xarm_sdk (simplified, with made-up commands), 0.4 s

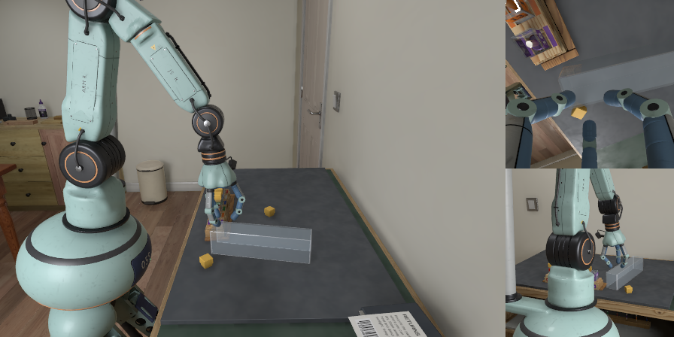R 298 -37 118, 9 -8 -99, 60 -79 11, 40, tips 0 -28 146, 24 14 146, -25 14 146. Base. Camera 383 -762 529, -1 93 -36, 100 0 -2
arm.set_servo_cartesian([298.3, -36.9, 118.3, 173.5, -1.4, 37.6])
arm.set_gripper_position(240)
arm.move_thumb(0.0, -28.0, 146.1)
arm.move_index(24.3, 13.8, 146.1)
arm.move_middle(-24.6, 13.8, 146.2)
base.move(0.0, 0.0, 0.0)

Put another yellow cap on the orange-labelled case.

arm.set_servo_cartesian([260.2, -97.4, 89.7, 179.1, -0.3, 37.3])
arm.set_gripper_position(242)
arm.move_thumb(0.0, -28.1, 146.1)
arm.move_index(24.6, 13.0, 146.3)
arm.move_middle(-24.9, 14.0, 146.3)
base.move(0.0, 0.1, 0.0)
